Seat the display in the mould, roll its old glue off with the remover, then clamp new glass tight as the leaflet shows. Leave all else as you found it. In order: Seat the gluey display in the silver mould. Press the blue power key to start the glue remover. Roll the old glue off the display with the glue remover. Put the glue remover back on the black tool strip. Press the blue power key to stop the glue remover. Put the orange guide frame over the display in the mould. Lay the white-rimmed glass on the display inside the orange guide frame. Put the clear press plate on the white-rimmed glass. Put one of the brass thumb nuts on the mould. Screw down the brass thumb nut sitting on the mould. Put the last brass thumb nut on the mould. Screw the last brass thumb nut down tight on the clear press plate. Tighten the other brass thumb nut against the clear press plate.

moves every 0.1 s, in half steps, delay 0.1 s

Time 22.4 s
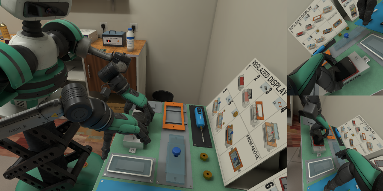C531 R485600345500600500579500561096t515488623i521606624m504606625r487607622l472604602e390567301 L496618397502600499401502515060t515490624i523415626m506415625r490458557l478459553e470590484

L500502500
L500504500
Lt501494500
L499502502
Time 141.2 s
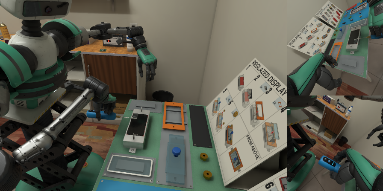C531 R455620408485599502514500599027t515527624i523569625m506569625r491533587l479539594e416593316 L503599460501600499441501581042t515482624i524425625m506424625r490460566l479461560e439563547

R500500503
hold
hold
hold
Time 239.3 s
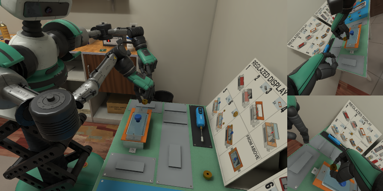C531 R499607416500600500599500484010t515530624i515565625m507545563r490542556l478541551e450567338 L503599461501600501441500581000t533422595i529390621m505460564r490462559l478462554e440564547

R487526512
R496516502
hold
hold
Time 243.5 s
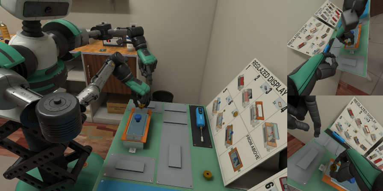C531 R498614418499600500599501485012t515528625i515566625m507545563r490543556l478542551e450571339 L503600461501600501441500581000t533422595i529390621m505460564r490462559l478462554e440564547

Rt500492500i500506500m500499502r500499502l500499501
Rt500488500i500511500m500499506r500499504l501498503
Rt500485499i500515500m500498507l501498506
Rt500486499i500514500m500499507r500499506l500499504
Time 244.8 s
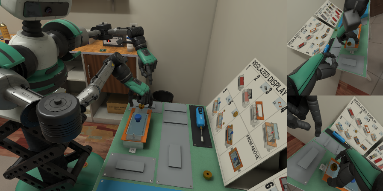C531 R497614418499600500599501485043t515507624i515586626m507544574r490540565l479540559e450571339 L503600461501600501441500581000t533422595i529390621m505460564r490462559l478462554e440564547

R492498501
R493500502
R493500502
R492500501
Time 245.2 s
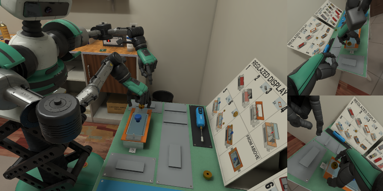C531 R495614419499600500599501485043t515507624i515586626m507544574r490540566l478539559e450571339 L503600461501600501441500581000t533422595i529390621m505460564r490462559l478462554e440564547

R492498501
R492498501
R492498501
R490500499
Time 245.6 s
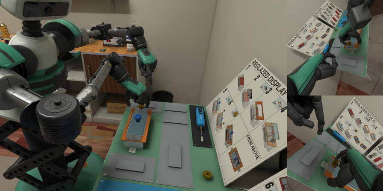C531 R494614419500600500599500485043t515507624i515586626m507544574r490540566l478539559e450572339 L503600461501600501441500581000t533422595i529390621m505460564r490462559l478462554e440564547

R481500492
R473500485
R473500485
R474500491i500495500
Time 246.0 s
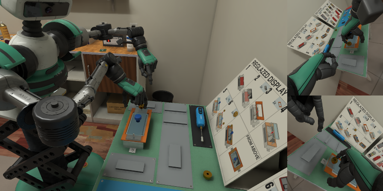C531 R490614416500600500599500485046t515507624i515592625m507544574r490540566l478539559e448572336 L503600461500600501441500581000t533422595i529390621m505460564r490462559l478462554e440564547

R471500504i500493500
R467500514i501492500
R474500525i502490500
R483498533i504490501
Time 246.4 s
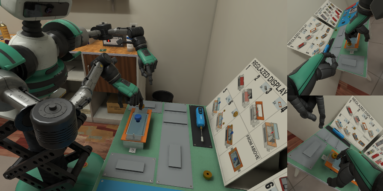C531 R485614417500600500599500483043t514507624i512587624m507544574r490540566l478539559e448573337 L503600460501600501441500581000t533422595i529390621m505460564r490462559l478462554e440564547

R499500536e516494527
R514502527i503499501
R525500516i500503500
R529498506i499505500
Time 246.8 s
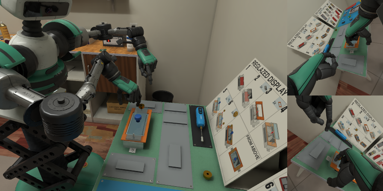C531 R486614423499600500599501485041t514507624i516582626m507544574r490540566l478539559e451572342 L503600461501600501441500581000t533422595i529390621m505460564r490462559l478462554e440564547

R527498496
R522498487i498507500
R515500479i498507500
R509500471i498508499
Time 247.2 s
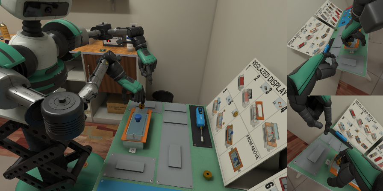C531 R490614422499600500599501486041t514507624i517583626m507544574r490540566l478539559e451572341 L503600461501600501441500581000t533422595i529390621m505460564r490462559l478462554e440564547

R500500466i497507499
R490500468
R481498479i497497500
R477498491i498495500
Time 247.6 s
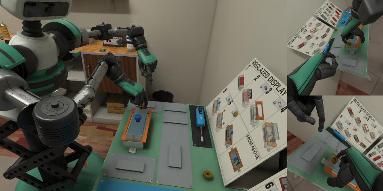C531 R490614416500600500599500485046t515507624i514592625m507544574r490540566l478539559e448572336 L503600460501600501441500581000t533422595i529390621m505460564r490462559l478462554e440564547

R472500502i499495500
R471500512i501493501
R473500522i502491501
R483500530i503490501
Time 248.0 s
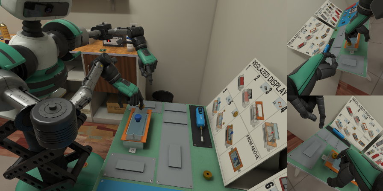C531 R485614417500600500599500483045t515507624i512590624m507544574r490540566l478539559e448573337 L503600460501600501441500581000t533422595i529390621m505460564r490462559l478462554e440564547

R497500537i503491501e516496527
R514502536i503496501
R526500519i502501500
R529500506i501503500
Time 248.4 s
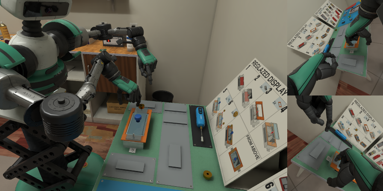C531 R486614423499600500599501484041t514507624i515582626m507544574r490540566l478539559e451572342 L503600461501600501441500581000t533422595i529390621m505460564r490462559l478462554e440564547

R525498495i500504500
R522498487i499507500
R515498479i498507500
R509498474i498507499
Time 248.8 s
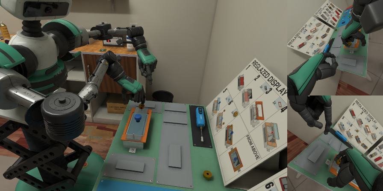C531 R490614422499600500599501486041t514507624i517584626m507544574r490540566l478539559e451572341 L503600461501600501441500581000t533422595i529390621m505460564r490462559l478462554e440564547

R504500477i497506499
hold
Ri497498500
Ri497497500
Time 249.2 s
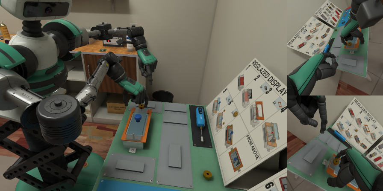C531 R491614419499600500599501485046t515507624i515592625m507544574r490540566l478539559e450572339 L503600460501600501441500581000t533422595i529390621m505460564r490462559l478462554e440564547

Ri498495500
Ri499494501
Ri499493501
R493498489i500492501
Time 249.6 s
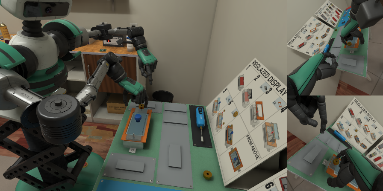C531 R491614419500600500599500485045t515507624i514591625m507544574r490540566l478539559e450572339 L503600461501600501441500581000t533422595i529390621m505460564r490462559l478462554e440564547

R488500480
R483500480i500491500
R478500486i500490500
R472500500i501490500
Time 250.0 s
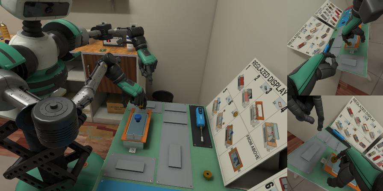C531 R489614416500600500599500484044t515507624i513589625m507544574r490540566l478539559e448572336 L503600460501600501441500581000t533422595i529390621m505460564r490462559l478462554e440564547

R465500510i502490500e503496503
R471498522i503491501
R478498529
R495500530i503498501
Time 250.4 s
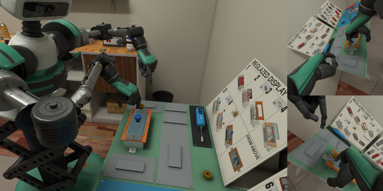C531 R484614419500600500599500484040t515507624i515579626m507544574r490540566l478539559e449572338 L502599460501600501441500581000t533422595i529390621m505460564r490462559l478462554e440564547

R509502526i501504500
R521500518i500506499
R528498510i499506499
R527498499
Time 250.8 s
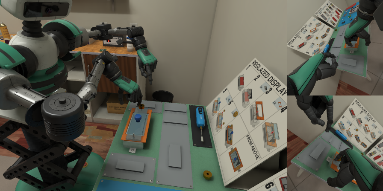C531 R487614423499600500599501485040t514507624i516580625m507544574r490540566l478539559e452572342 L503600461501600501441500581000t533422595i529390621m505460564r490462559l478462554e440564547

R525498489i499507500
R517498480i499508500
R510498472i498508500
R502500467i497507500
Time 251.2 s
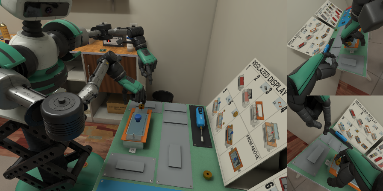C531 R491614421499600500599501486044t515507624i517588625m507544574r490540566l478539559e451572341 L503600461501600500441500581000t533422595i529390621m505460564r490462559l478462554e440564547

R492500467
R484500476i497498500
R478500486i498495500
R474500499i499495500
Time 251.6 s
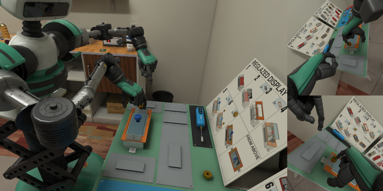C531 R489614416500600500599500485046t515507624i513593625m507544574r490540566l478539559e448572336 L503600460501600501441500581000t533422595i529390621m505460564r490462559l478462554e440564547

R470500511i501493500e503496505
R475498521i502493501
R481498529i503492501
R494500535i503493501
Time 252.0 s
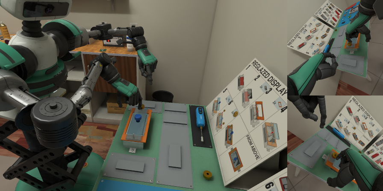C531 R484614418500600500599500483043t514507624i512586625m507544574r490540566l478539559e449572338 L503599460501600501441500581000t533422595i529390621m505460564r490462559l478462554e440564547

R509500536i504496500
R522500524i503500500
R528500510i501503500
R528498498i499504500
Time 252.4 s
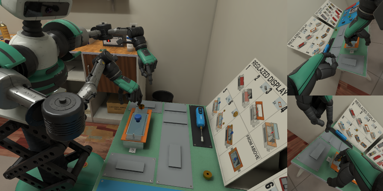C531 R487614423499600500599501485041t514507624i516582625m507544574r490540566l478539559e451572342 L503600461501600501441500581000t533422595i529390621m505460564r490462559l478462554e440564547

R522498490
R517498480i498506500
R509498474i498506500
R502500467i497506499
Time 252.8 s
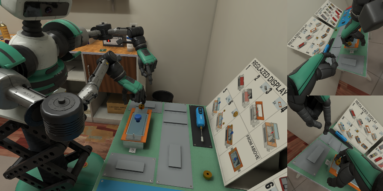C531 R491614422499600500599501486043t514507624i518587626m507544574r490540566l478539559e451572341 L503600461501600500441500581000t533422595i529390621m505460564r490462559l478462554e440564547

R493500465i497503499
R485500474i496498500
R478498486i497495500
R474500499i499494500e498494496
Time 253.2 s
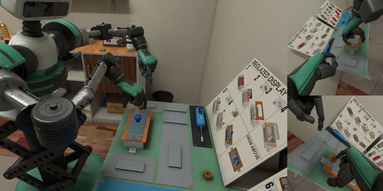C531 R489614416500600500599500485046t515507624i513592625m507544574r490540566l478539559e448573336 L503600460501600501441500581000t533422595i529390621m505460564r490462559l478462554e440564547

R471500509i501494500
R473500519i502492501
R480498527i503493501
R494500535i503493501
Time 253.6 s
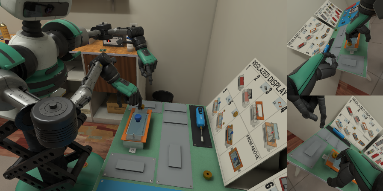C531 R484614417500600500599500483043t514507624i512586625m507544574r490540566l478539559e449572338 L503599460501600501441500581000t533422595i529390621m505460564r490462559l478462554e440564547

R509500536i503496501
R522500524i502500501
R531498510i501502500
R528500498i500503500
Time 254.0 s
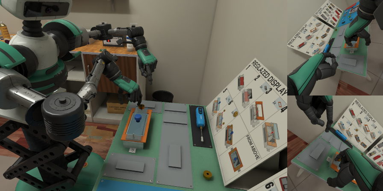C531 R487614423499600500599501485040t514507624i516581626m507544574r490540566l478539559e451572343 L503600461501600501441500581000t533422595i529390621m505460564r490462559l478462554e440564547

R522498490i499506499
R516498482i499508499
R512498473i498508499
R506500474i497508499
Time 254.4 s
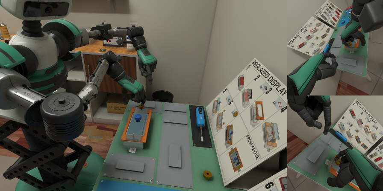C531 R491614422499600500599501486043t514507624i518586625m507544574r490540566l478539559e451572341 L503600461501600500441500581000t533422595i529390621m505460564r490462559l478462554e440564547

Ri497505500
Ri497500500
Ri497497500
Ri498495500
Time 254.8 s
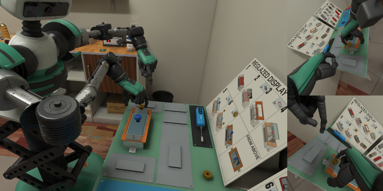C531 R491614419500600500599500485046t515507624i514593625m507544574r490540566l478539559e450572339 L503600460501600501441500581000t533422595i529390621m505460564r490462559l478462554e440564547

R497498497i499494501
R492498488i500493501
R487498481i501492501
R480500483i501491501
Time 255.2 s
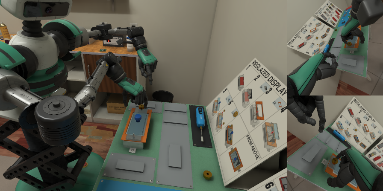C531 R490614417500600500599500485046t514507624i513591625m507544574r490540566l478539559e449572337 L503600461501600501441500581000t533422595i529390621m505460564r490462559l478462554e440564547

R475500492i502491501e493494489
R469500505i502490500
R470500517
R474500528i503490500
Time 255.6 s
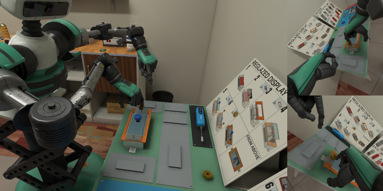C531 R486614416500600500599500484043t514507624i513586625m507544574r490540566l478539559e448572336 L503600460501600501441500581000t533422595i529390621m505460564r490462559l478462554e440564547

R486500532
R501500533i503497501
R516500524i500504500
R525498514i499506500
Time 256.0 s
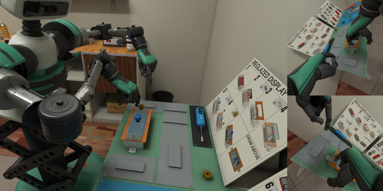C531 R485614422499600500599501485040t514507624i516581626m507544574r490540566l478539559e451573342 L503600461501600501441500581000t533422595i529390621m505460564r490462559l478462554e440564547

R529498503
R526498494i499506500
R523498485i499508500
R515498476i499510500
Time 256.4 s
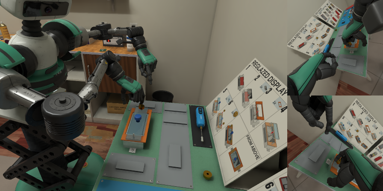C531 R490614423499600500599501485040t514507624i517580626m507544574r490540566l478539559e451572342 L503600461501600501441500581000t533422595i529390621m505460564r490462559l478462554e440564547

R507498470i498511499
R498500465i497510499
R487500468
R481500479i496498500e490494481
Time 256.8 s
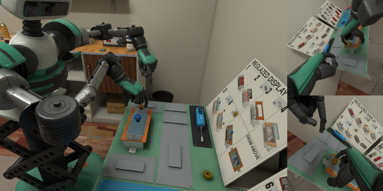C531 R490614417499600500599501485046t515507624i515594625m507544574r490540566l478539559e448572337 L503600460501600501441500581000t533422595i529390621m505460564r490462559l478462554e440564547

R478498492i498496500
R472500505i499493500
R471500515i501493501
R476500525i502491501
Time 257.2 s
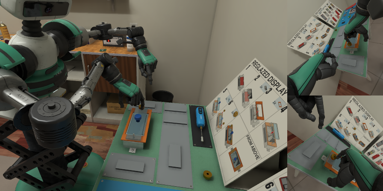C531 R486614416500600500599500484047t515507624i511594624m507544574r490540566l478539559e448572336 L503600460501600501441500581000t533422595i529390621m505460564r490462559l478462554e440564547

R484498534i503489502
R498498546i504490501
R504494551i504491501
R508488531i502499500
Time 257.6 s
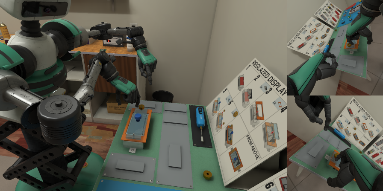C531 R484614423500600500599500484041t515507624i515582625m507544574r490540566l478539559e451573343 L502600461501600501441500581000t533422595i529390621m505460564r490462559l478462554e440564547

R502476510i500503500
R500470497
R498474496i500503500
R498486499
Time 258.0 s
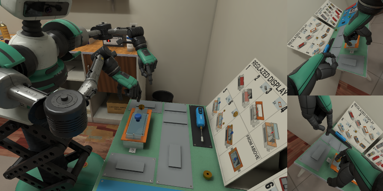C531 R485609424499600500599501485042t514507624i515585625m507544574r490540566l478539559e452571344 L503599460501600501441500581000t533422595i529390621m505460564r490462559l478462554e440564547

Ri500501500
hold
hold
R506484492t501502500i500499500e499486492
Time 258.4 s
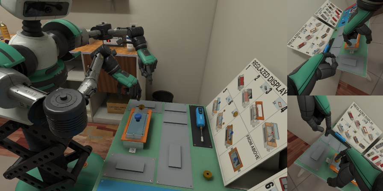C531 R485609424499600500599501485043t515507624i515586625m507544574r490540566l478539559e452571344 L503600461501600501441500581000t533422595i529390621m505460564r490462559l478462554e440564547

R517470480t501508500i500493500
R533474458t501512500i500488500
R549488436t500502500i500496500
R561498418t500505500i500496500m500500499r500500499
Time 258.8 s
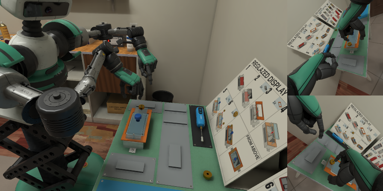C531 R491604417499600500599501485030t516516624i515577626m507544574r490540566l478539559e450568338 L503600461501600501441500581000t533422595i529390621m505460564r490462559l478462554e440564547

R569500409t500499500i500497500m499500500r500500501
R573500407t500503500i500496500r500500501e462494446
R573498407t500504500i500497500m500500501r500500501e465492455
R573496407i500496499m501500500r500500499e469494463
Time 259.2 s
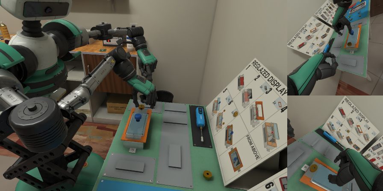C531 R505605399499600500599501485026t515518624i515574626m506544574r490540567l478539559e442567327 L503600461501600501441500581000t533422595i529390621m505460564r490462559l478462554e440564547

R572498406t500501500i500499500m500500501r500500499e472498468
R572498406t500501500i500498500e478498479
R572500406t500505499i500494499m500500498r500500498l501500499e483498483
R572498409t500501500i500501500m500501500r500500501l501500500
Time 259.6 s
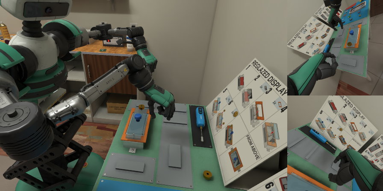C531 R520604380499600500599501485022t516521624i515571625m506543574r490540565l478539559e437567322 L503599461501600501441500581000t533422595i529390621m505460564r490462559l478462554e440564547

R572500409m500500501r500500501
R572496409m500500501r500500501l500500501
R573498407
R572498409
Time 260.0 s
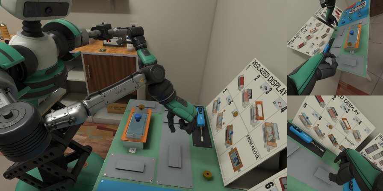C531 R534604361499600500599501485023t515521624i516573625m506544574r490540566l479539560e438567322 L503600461501600501441500581000t533422595i529390621m505460564r490462559l478462554e440564547

R571502410
R564522418
R554544433e521506525
R535560459
